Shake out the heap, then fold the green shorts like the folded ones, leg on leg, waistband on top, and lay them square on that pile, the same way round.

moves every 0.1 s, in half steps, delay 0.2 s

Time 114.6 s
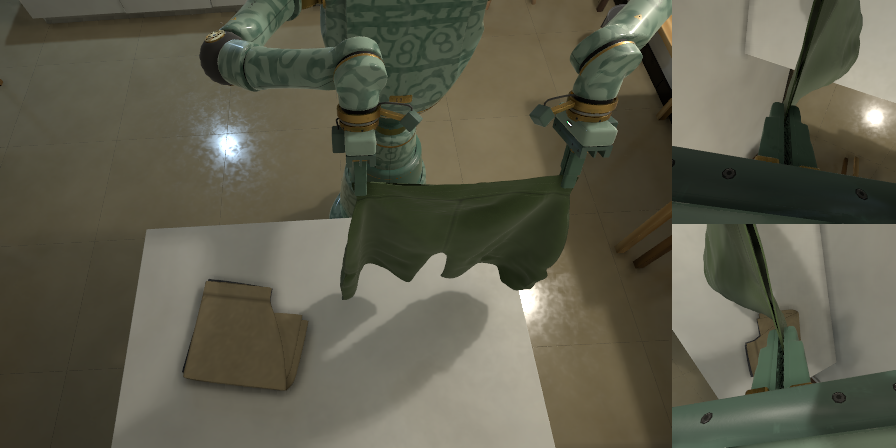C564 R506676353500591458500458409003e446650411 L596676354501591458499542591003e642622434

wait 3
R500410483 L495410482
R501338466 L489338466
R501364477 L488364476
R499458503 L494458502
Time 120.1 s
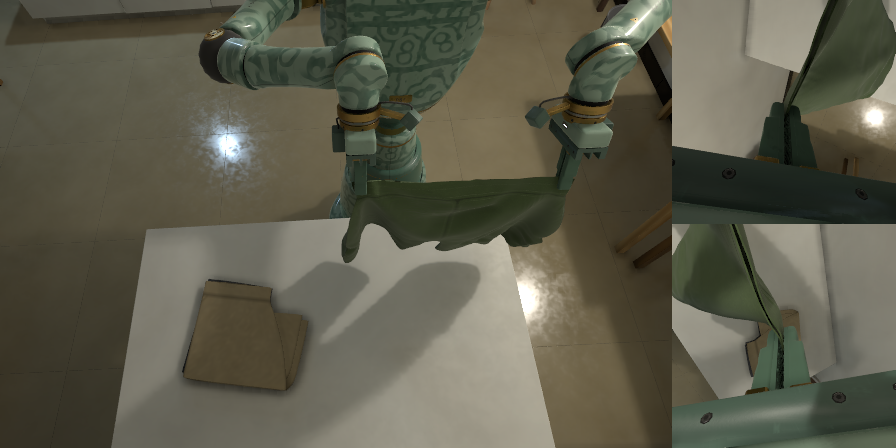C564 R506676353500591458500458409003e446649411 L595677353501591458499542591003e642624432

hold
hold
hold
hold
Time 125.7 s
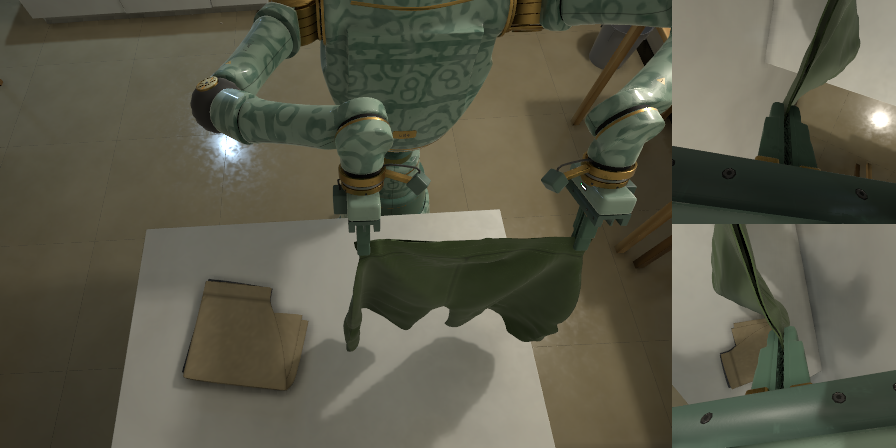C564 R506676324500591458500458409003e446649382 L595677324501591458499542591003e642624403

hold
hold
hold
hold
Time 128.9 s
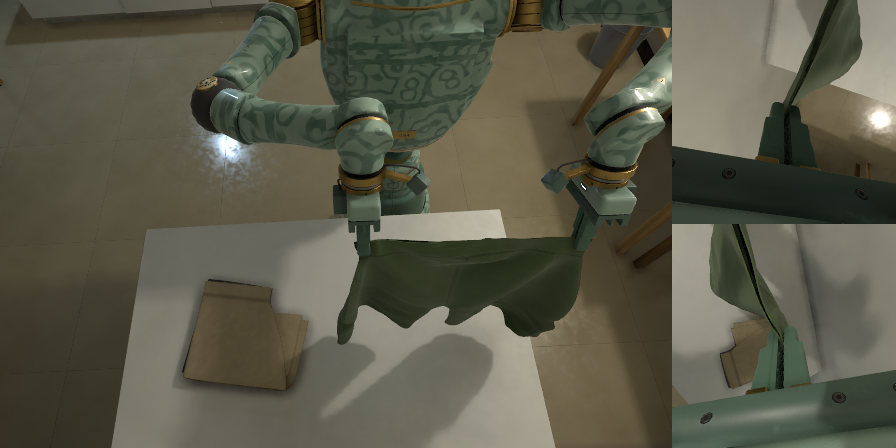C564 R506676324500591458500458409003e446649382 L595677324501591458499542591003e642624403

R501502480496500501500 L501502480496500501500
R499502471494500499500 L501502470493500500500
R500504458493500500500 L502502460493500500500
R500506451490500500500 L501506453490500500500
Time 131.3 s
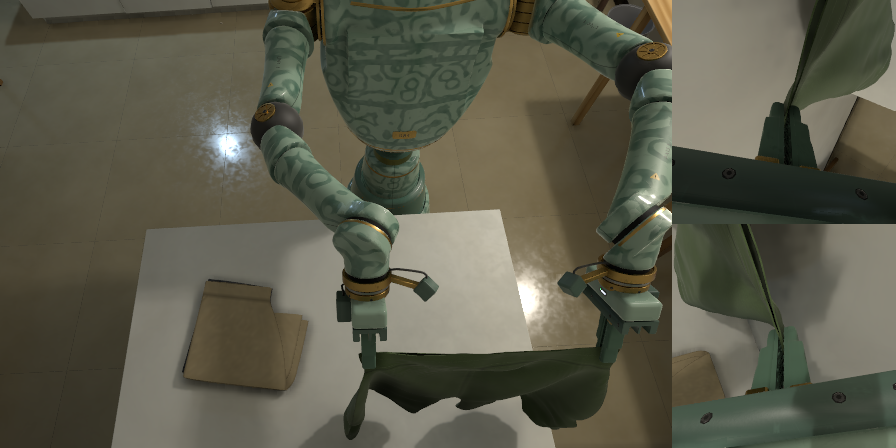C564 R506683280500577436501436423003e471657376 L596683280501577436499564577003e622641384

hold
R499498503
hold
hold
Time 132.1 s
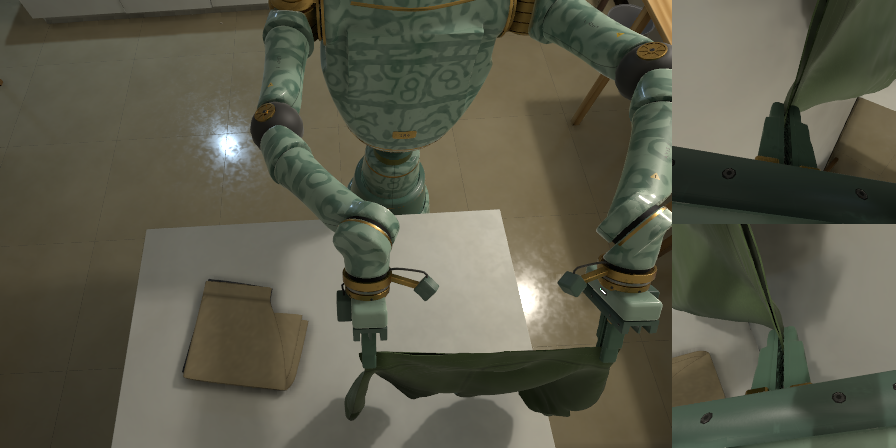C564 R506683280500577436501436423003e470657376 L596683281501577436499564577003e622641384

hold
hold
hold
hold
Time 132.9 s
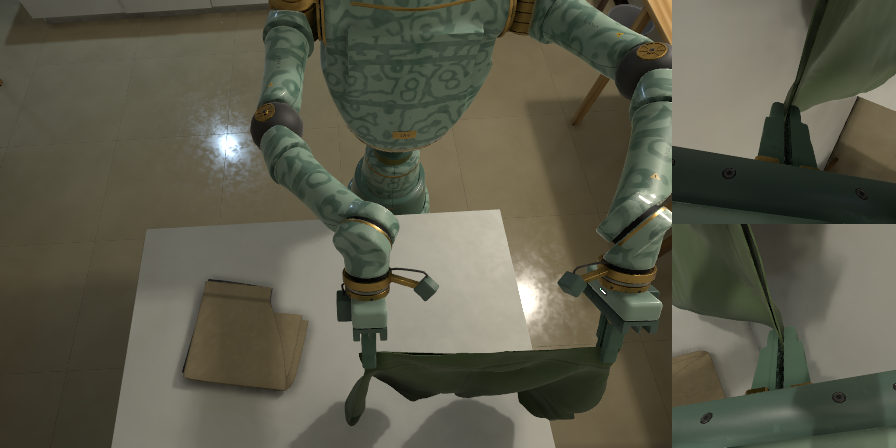C564 R506683280500577436501436423003e470657376 L596683281501577436499564577003e622641384

hold
hold
hold
hold
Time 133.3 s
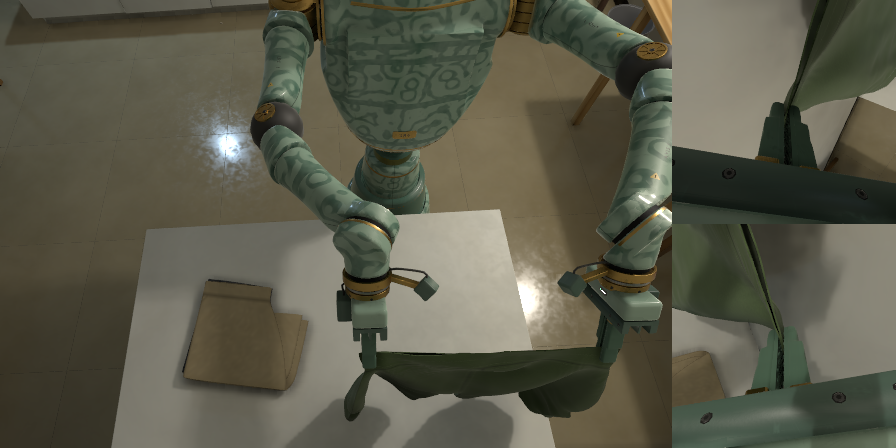C564 R506683280500577436501436423003e470657376 L596683281501577436499564577003e622641384

hold
hold
hold
hold
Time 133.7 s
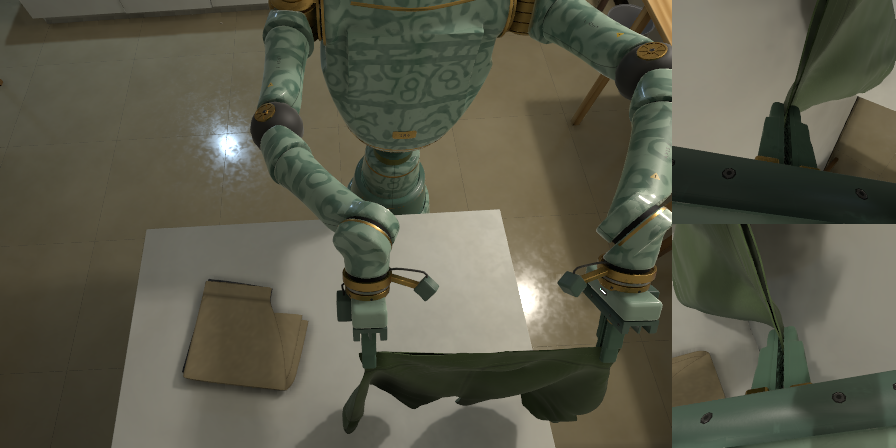C564 R506683280500577436501436423003e470657376 L596683281501577436499564577003e622641384

hold
hold
hold
hold
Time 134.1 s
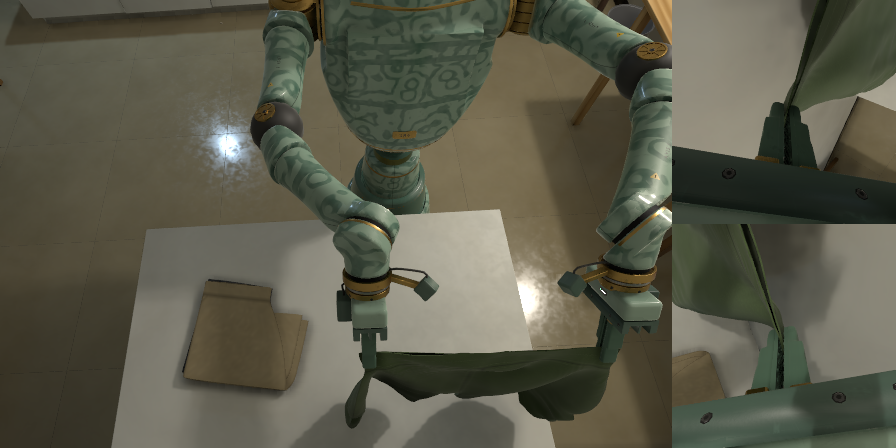C564 R506683280500577436501436423003e470657376 L596683281501577436499564577003e622641384

hold
hold
hold
hold
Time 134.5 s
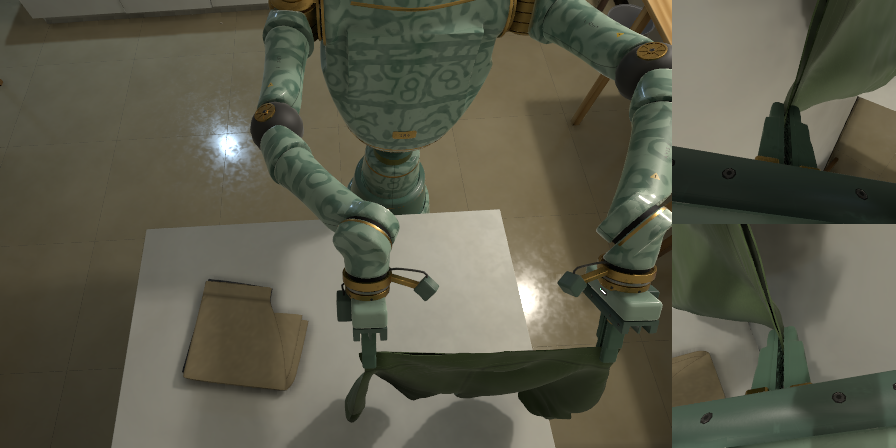C564 R506683280500577436501436423003e470657376 L596683281501577436499564577003e622641384

hold
hold
hold
hold
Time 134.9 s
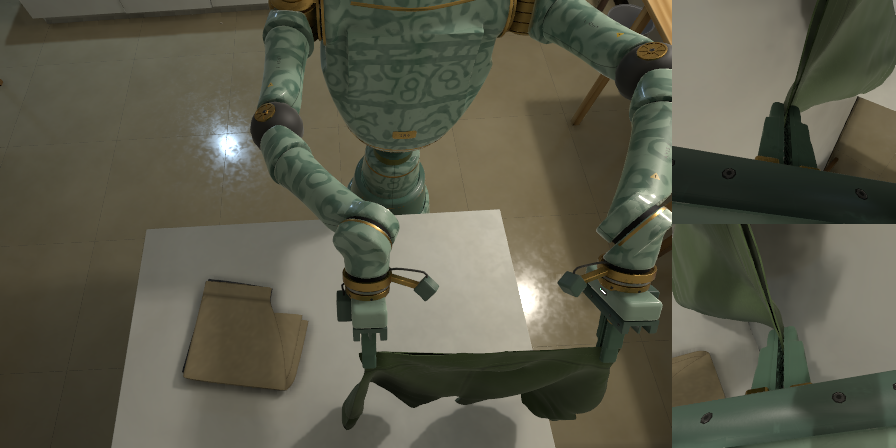C564 R506683280500577436501436423003e470657376 L596683281501577436499564577003e622641384

hold
hold
hold
hold
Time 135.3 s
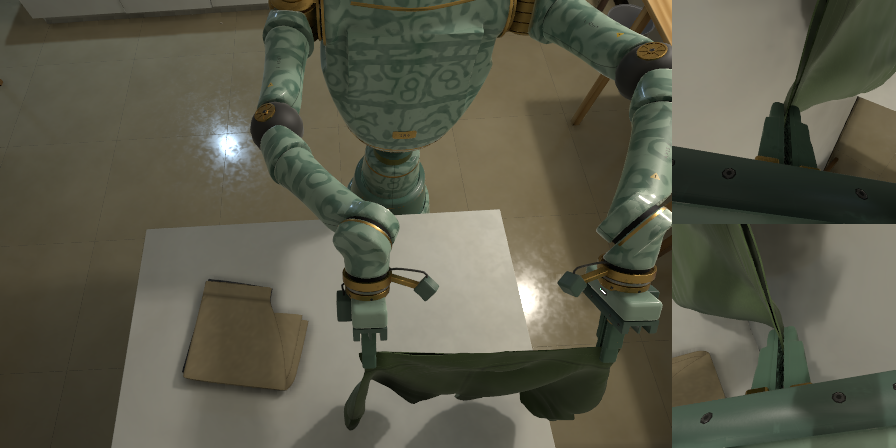C564 R506683280500577436501436423003e470657376 L596683281501577436499564577003e622641384

hold
hold
hold
hold
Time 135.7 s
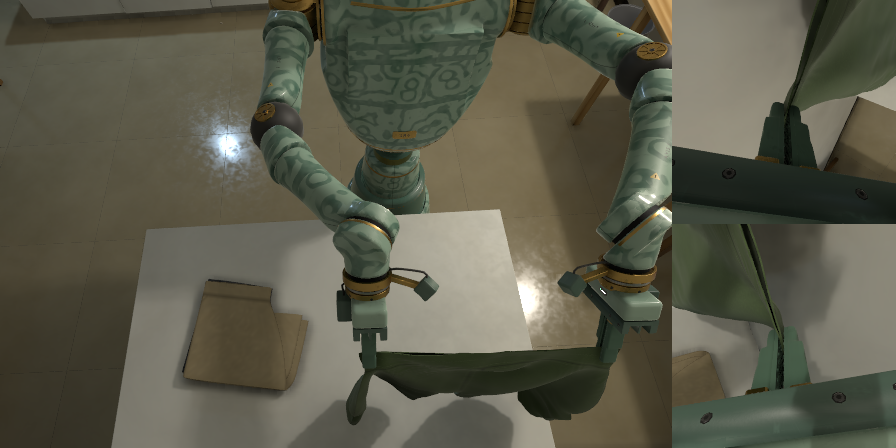C564 R506683280500577436501436423003e470657376 L596683281501577436499564577003e622641384

hold
hold
hold
hold
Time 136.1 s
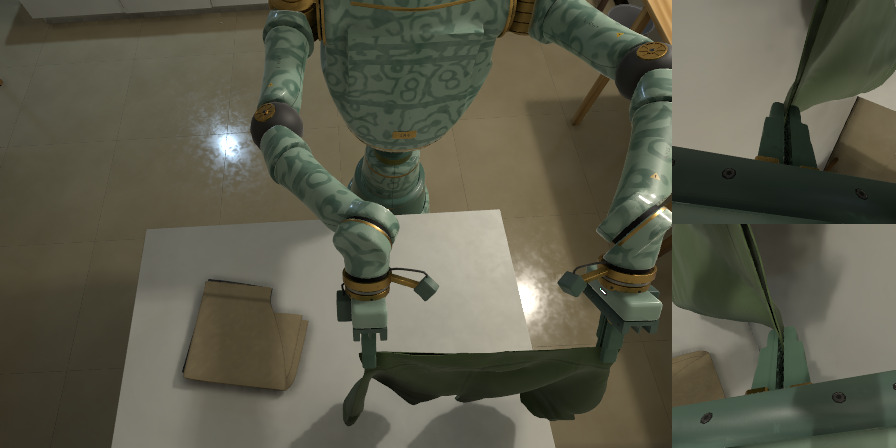C564 R506683280500577436501436423003e470657376 L596683281501577436499564577003e622641384

hold
hold
hold
hold
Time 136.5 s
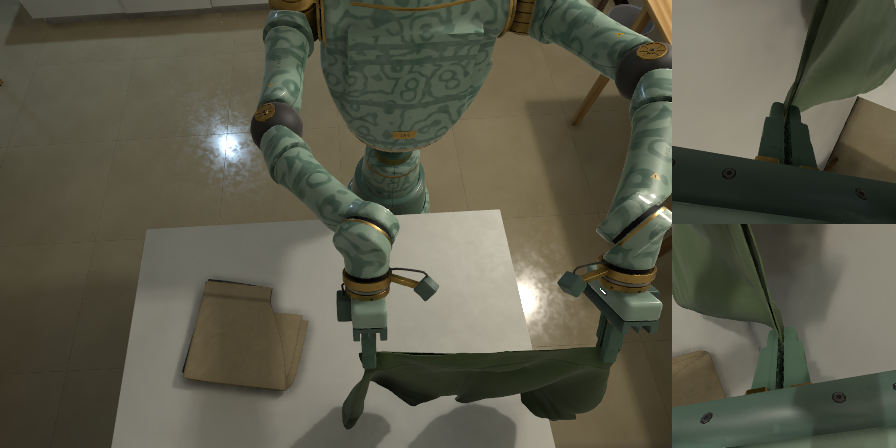C564 R506683280500577436501436423003e470657376 L596683281501577436499564577003e622641384

hold
hold
hold
hold
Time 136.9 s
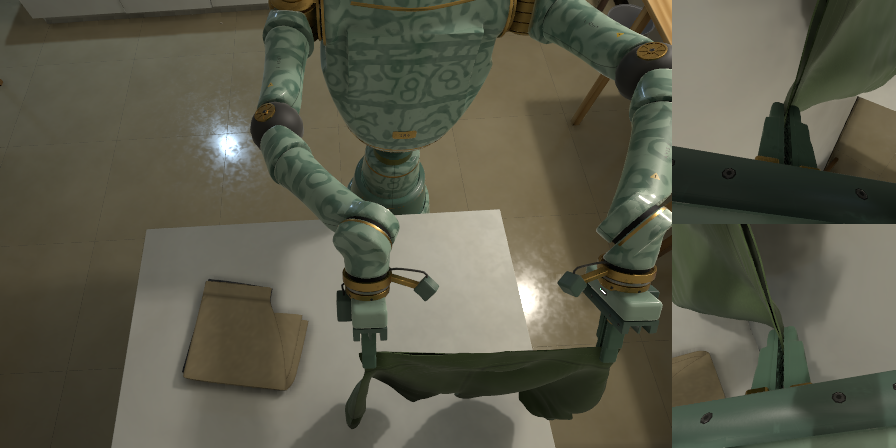C564 R506683280500577436501436423003e470657376 L596683281501577436499564577003e622641384

hold
hold
hold
hold
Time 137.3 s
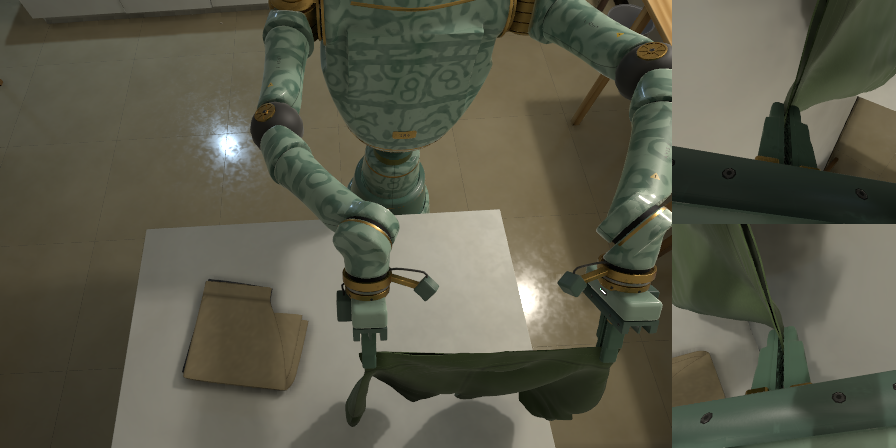C564 R506683280500577436501436423003e470657376 L596683281501577436499564577003e622641384

hold
hold
hold
hold
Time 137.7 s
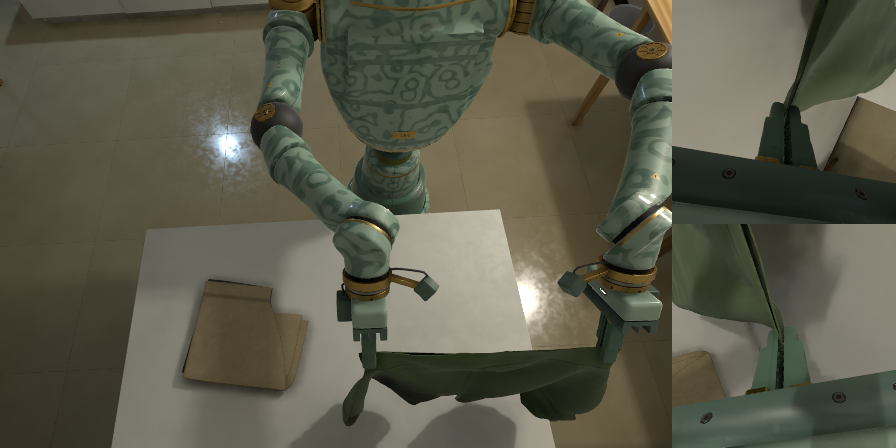C564 R506683280500577436501436423003e470657376 L596683281501577436499564577003e622641384

R501506502 L499506503
R501518502 L498516501
R499532503499500498500 L498530501497500499500
R498540501 L499540503
R498552504 L501552504
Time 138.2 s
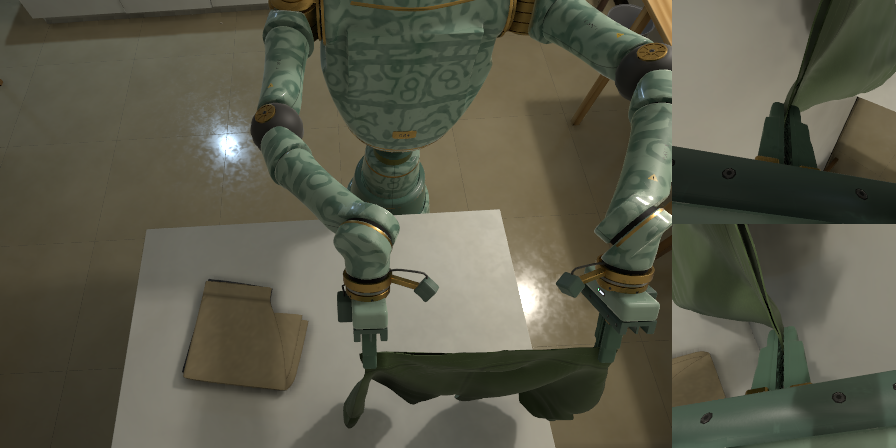C564 R507685280500577436501436423003e470659376 L596684281501577436499564577003e622641384

R501556509 L500556507
R500552522 L500552522e519504506
R499542537 L499542537
R498534557 L498532557
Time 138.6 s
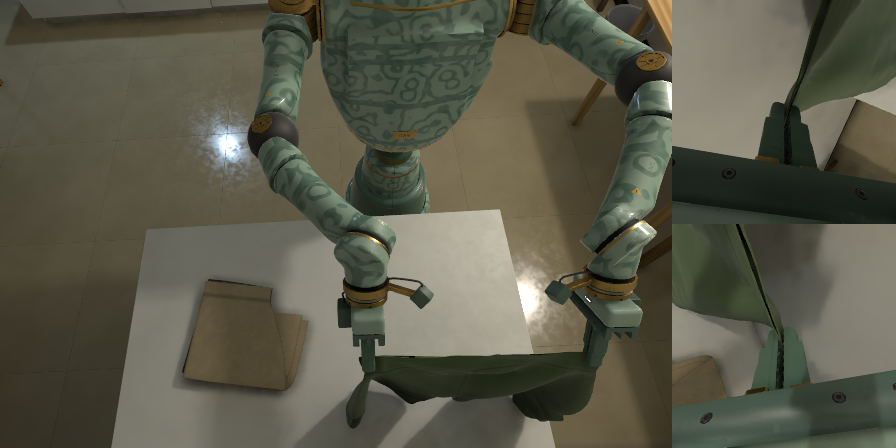C564 R507695280501577436501436423003e467665376 L596695281501576435499565576003e624645383

R498532572 L500532573
R500532573 L501532575
R500536570500500500500 L500536570
R500540563e456520518 L500540563
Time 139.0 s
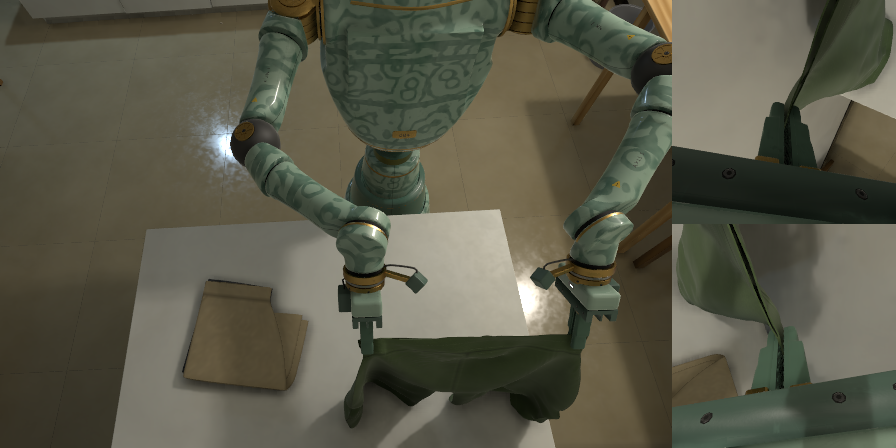C564 R506703291501576435500435424003e457671378 L596703291501576435500565576003e632643387

R498542560498500501500 L499542559498500501500e537522518
R498542557 L498544557e536532517
R500544556 L499544554e530526516
R500548553499500498500 L499548554
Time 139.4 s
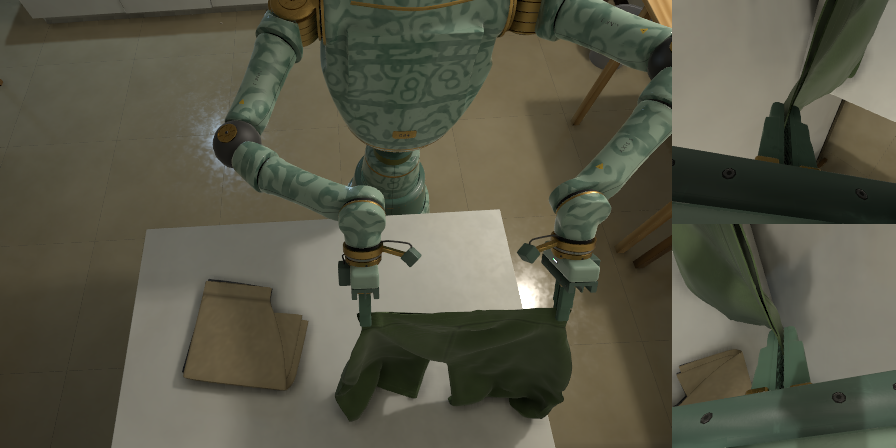C564 R506712304501576435501435424003e447676382 L596712305501576435499565576003e641645392

R499548552 L500546553497500499500
R499550554498500501500 L500550553
R500548553498500501500 L499548552
R500548553 L499548552
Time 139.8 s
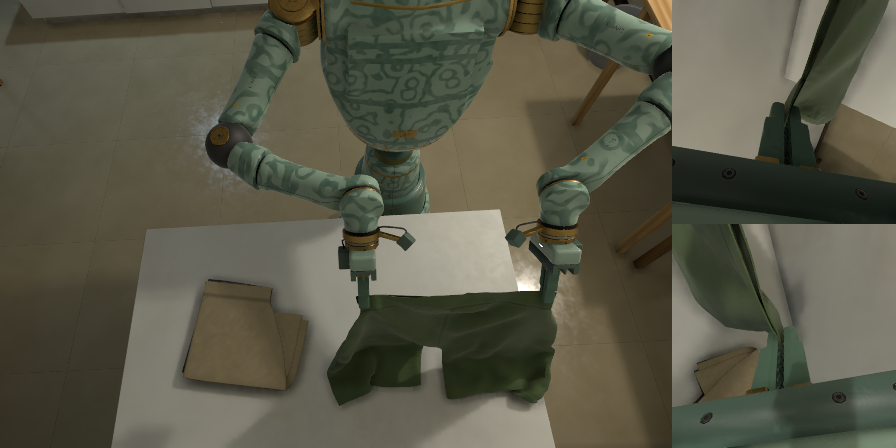C564 R506722315501575434500434425003e442682386 L596721316501575434499566575003e646650395

R499548552497500499500 L500550553497500499500
R498548553 L500550553
R500548553 L499548554497500499500
R500548553498500501500 L499546554497500499500e511530509
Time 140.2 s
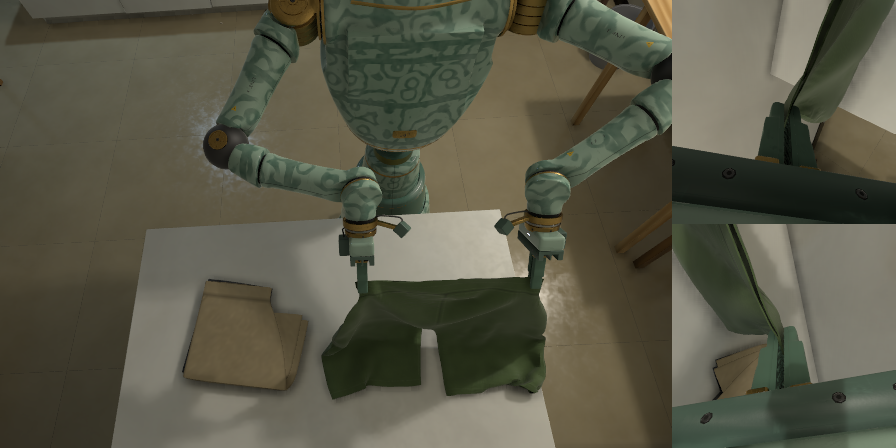C564 R506732326501574433500433426003e438688390 L596732327501574433499567574003e650657397

R499546552 L500546553
R500546553497500499500 L499548552497500499500e513548515
R500546553496500501500 L499548552e514556520
R499548554496500501500 L500548553496500501500e511550519
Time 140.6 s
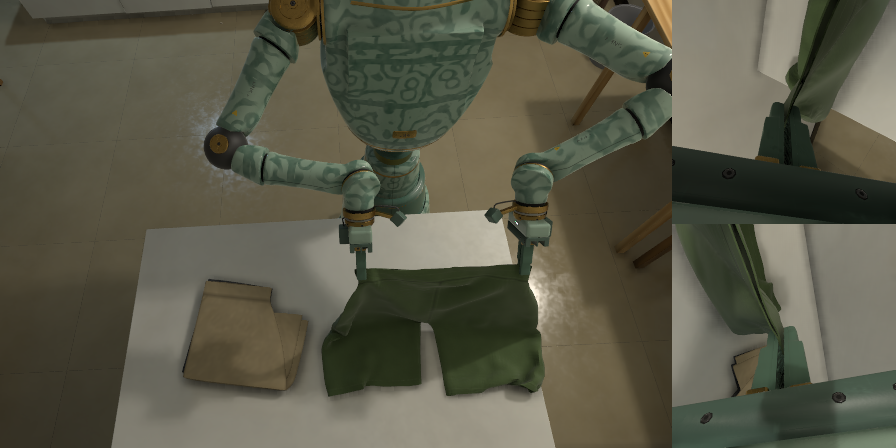C564 R506741336501573432501432427003e436695395 L596741337501573432499568573003e652664400

R499548552 L500546553
R499550552497500499500 L499548554497500499500
R499548552 L499548552497500499500
R499540544e501522519 L499540544
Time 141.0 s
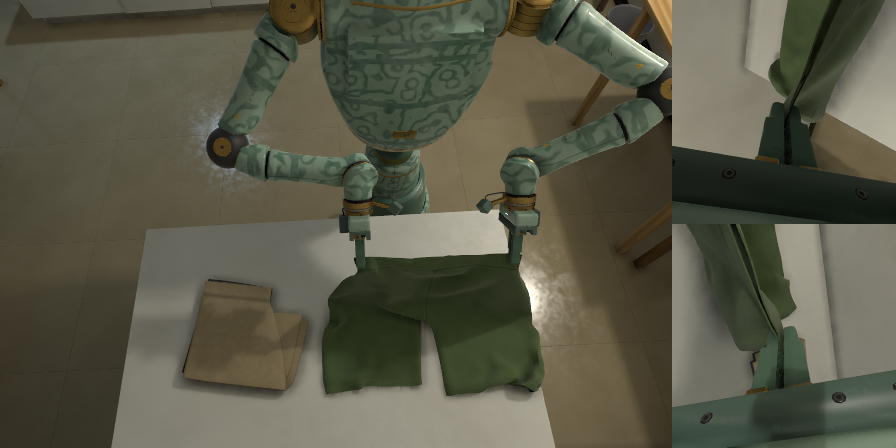C564 R506751347501572430501430428003e435702400 L595751348501572430499570572003e654674403

R499532534498500501500e502516513 L499530534498500501500
R500522524e501512509 L500522524
R500514517 L501516516
R498506508
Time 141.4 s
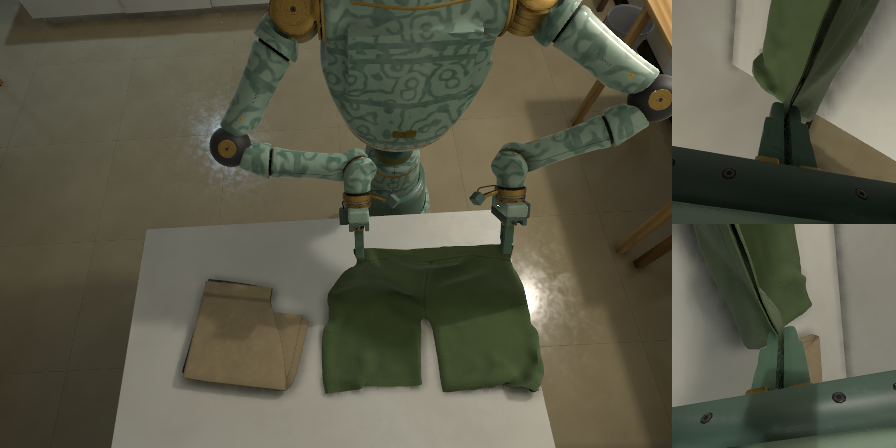C564 R506761357501571429501429429003e435707404 L595761358501570429499571570003e654682406

L499500503
hold
hold
hold
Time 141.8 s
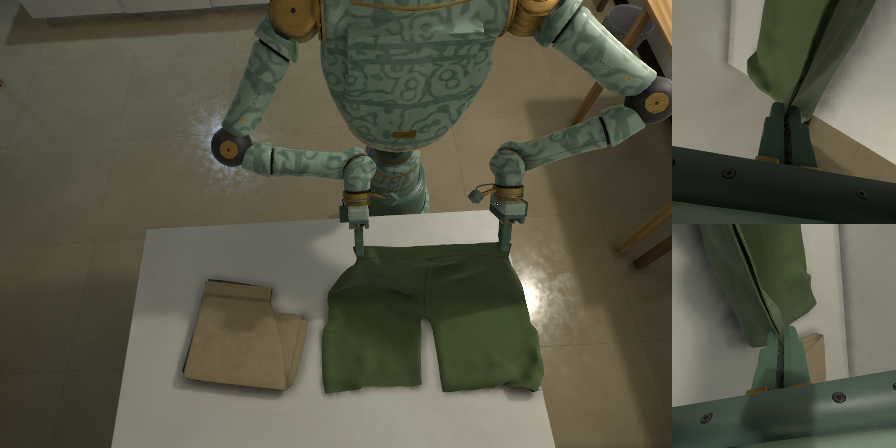C564 R506763360501571429501429430003e435708405 L595763360501570429499571570003e655683406

hold
L499498503
hold
hold
hold
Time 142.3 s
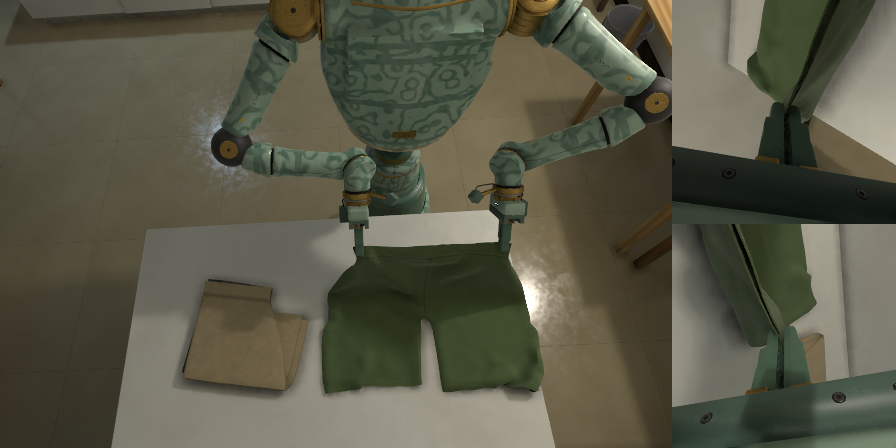C564 R506763360501571429501429429003e435708405 L595763360501570429499571570003e654683406

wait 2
B498500500
B489500500
B475500500
L500496507497500499500 B459500500
R501494512497500499500 B448500500
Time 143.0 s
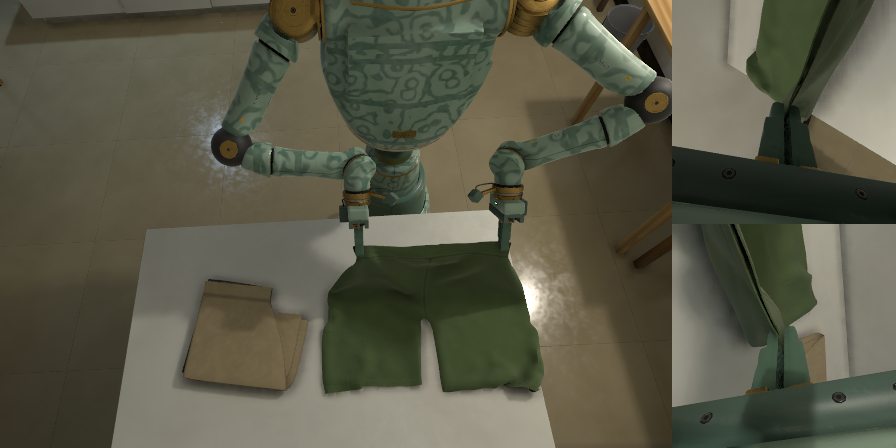C564 R506763360501571429501429429003e435708407 L595763361501571429499571571003e655683408

B443500500
B444500500
B450500500
B462500500
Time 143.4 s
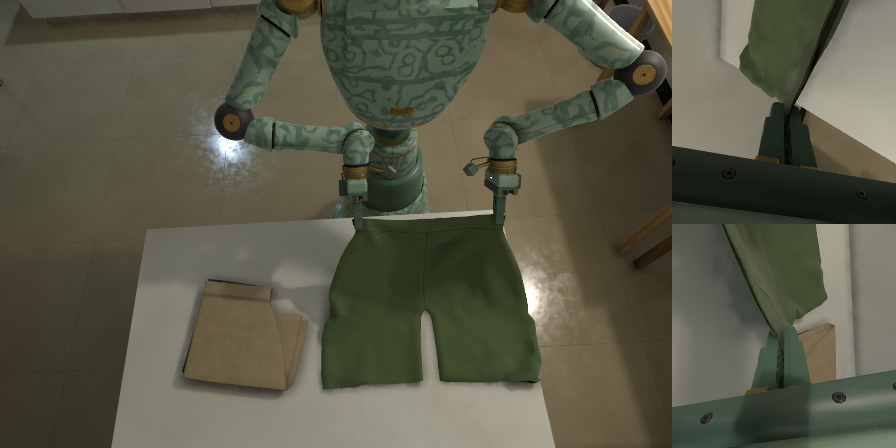C564 R506763381501570429501429430003e435708426 L595763382501570428499572570003e654684428

B477500500
hold
hold
hold
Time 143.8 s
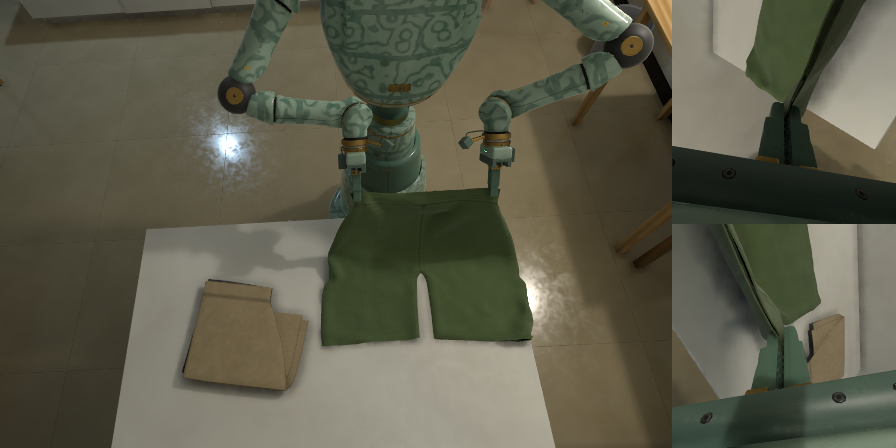C564 R506763399501570429501429430003e435708443 L595762400501570428499572570003e654684444

hold
hold
hold
hold
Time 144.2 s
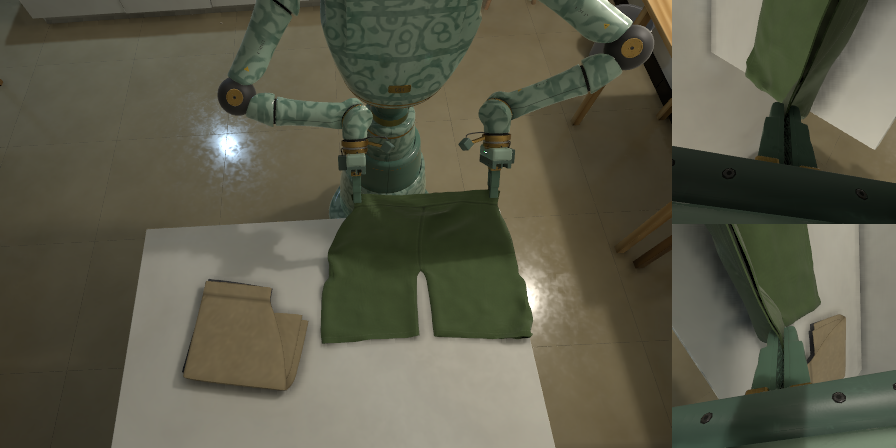C564 R506763397501570429501429430003e435708443 L595763398501570429499571570003e654684444

hold
R500498500
hold
hold
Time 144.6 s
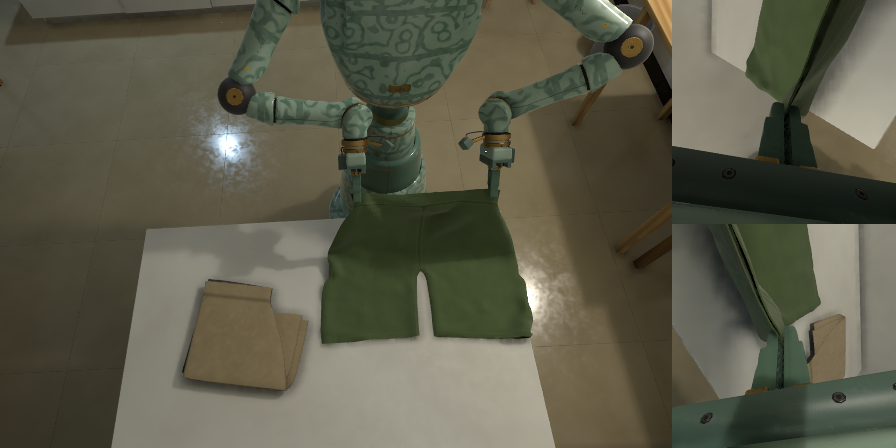C564 R506763398501570429501429430003e435708443 L595763398501570429499571570003e654684444

hold
R499508506 L501508504
R499518513 L500520510
R499538520 L501538519
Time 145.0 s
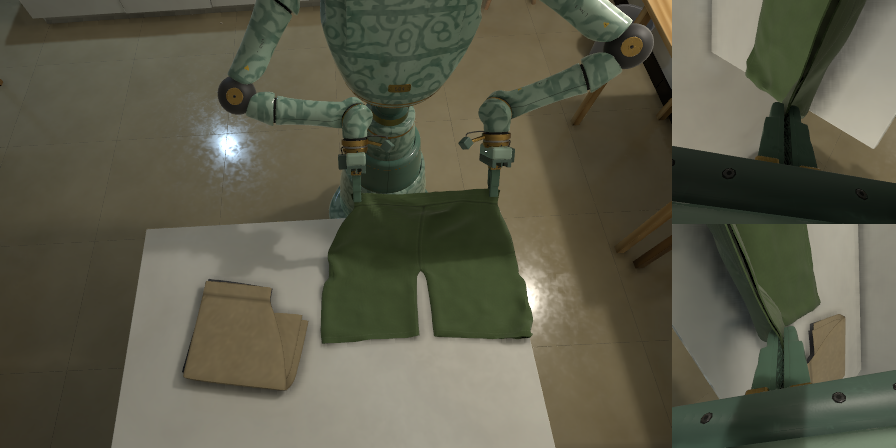C564 R506763398501570429501429430003e435708443 L595763399501570429499571570003e654684444

R500554524497500499500 L503554525497500499500
R501568529496500501500 L501568529e490556521
R501574529 L501576529497500499500e485558520
R499576527497500499500 L502578528497500499500e480552514
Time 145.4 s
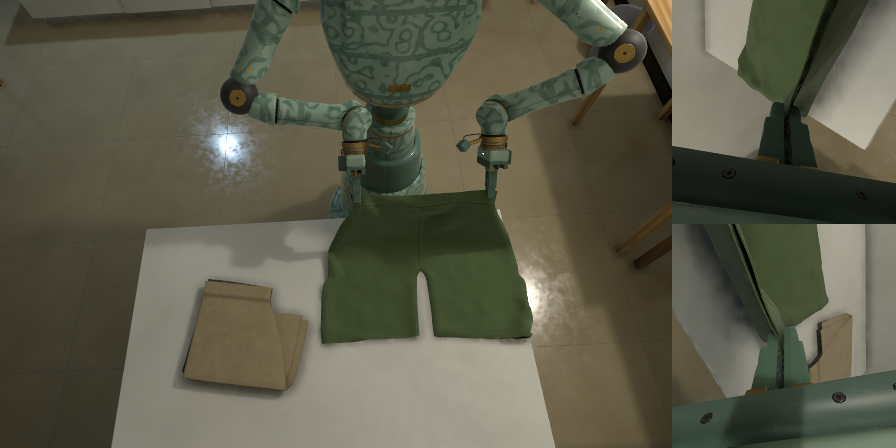C564 R505770401501570428501428430003e436712446 L595770402501570428499572570003e653689445

R500578524497500499500 L500578524496502501500e476546507
R500580522 L500578522e471546508
R499578520498500501500 L501578519e469546507
R500574517 L501574516e466544507
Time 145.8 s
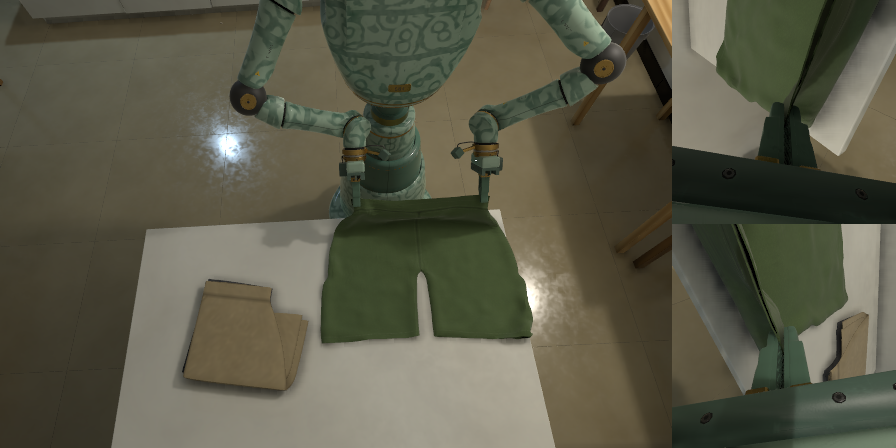C564 R505784406501568427501427432003e440718450 L595785407501568427499573568003e648700448

R500568514 L500568514498500501500e466542507
R500548507499500498500 L500550510
R499532506 L500532507
R499514503 L499514503
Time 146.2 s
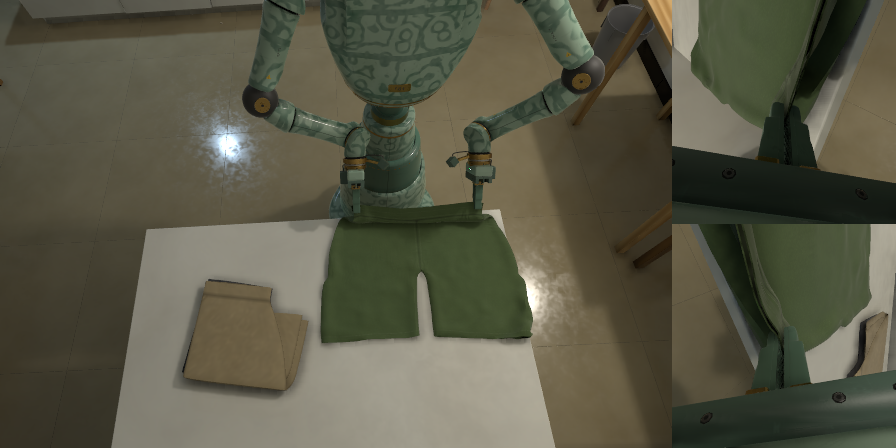C564 R506802410500567426501426433003e446723453 L595802410500567426499574567003e641710450

hold
hold
hold
hold
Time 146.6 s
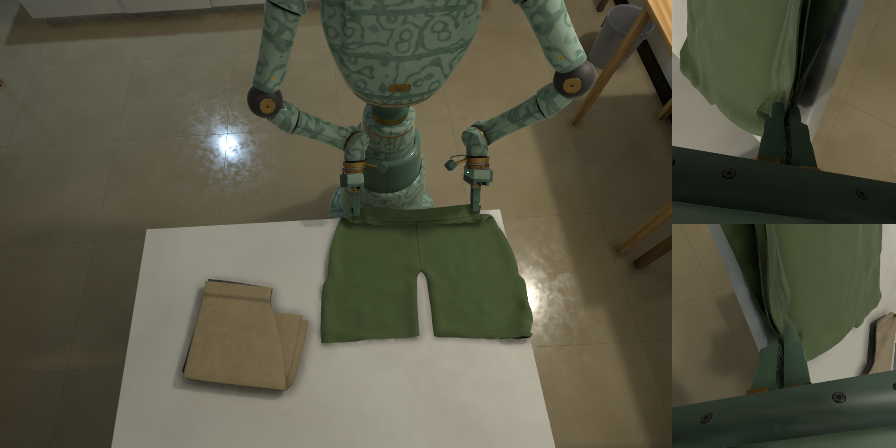C564 R505807411501567426500426433003e448725454 L595807411500567426499574567003e639712450

hold
R500488500 L500486500
R499474498 L499472498502500499500
R498454494501500502500e479482488 L498454494
R499438491503500501500e473476482 L496440491502500499500
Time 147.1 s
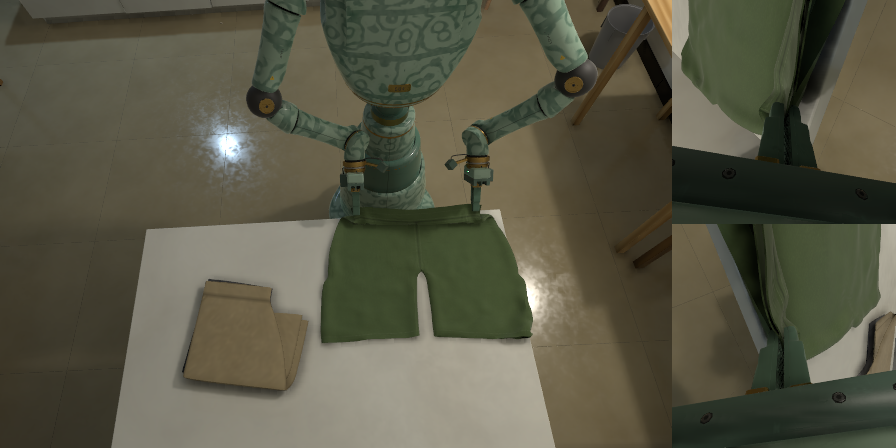C564 R505805411501567426500426433003e448725454 L595805411500567426499574567003e640712450

R497418485503500501500e465468481 L497418485503500501500
R497402478503500501500e462464480 L497402478504500499500
R497396471503500501500e466462480 L497396471504500499500
R497400468503500501500e472462478 L498400465
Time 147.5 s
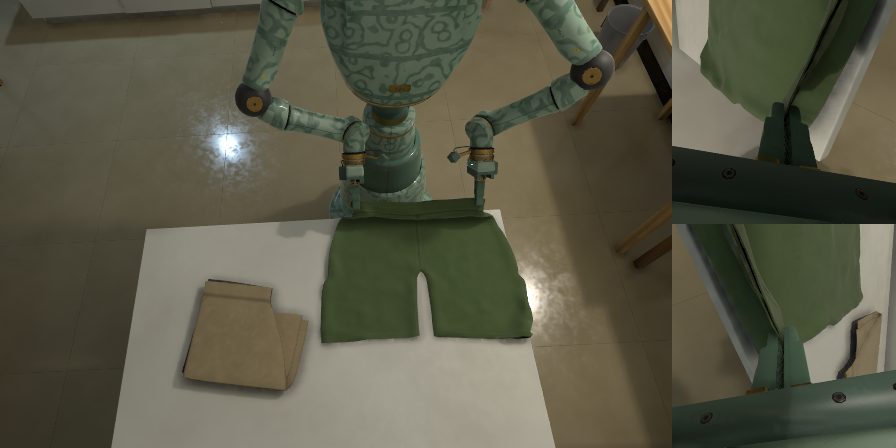C564 R505793409501569427501427431003e442720451 L595793409501569427499573569003e646704449

R499404460503500501500 L499404460502498499500
R499408452 L500410454e520442486
R499412442 L501412441500500500500e513440484
R500416434 L499416432e507442483
